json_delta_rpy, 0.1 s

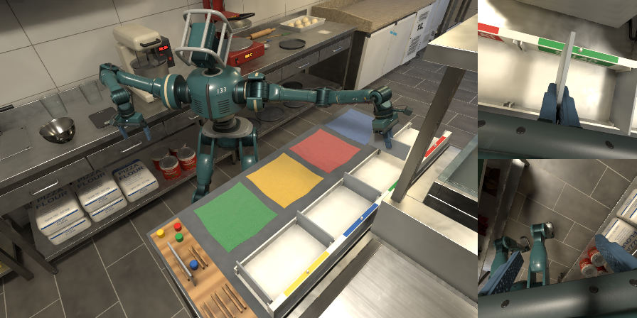R 312 -322 184, 0 0 -100, 0 -100 0, 110. L 257 782 156, 27 33 -90, 76 -64 0, 5. Base. Camera 1203 392 876, -73 -19 -65, -18 98 -9

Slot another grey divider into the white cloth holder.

{"left": {"grip": 0.00}, "base": {"forward": -15.9, "left": 12.4, "turn_left": 0.0}}
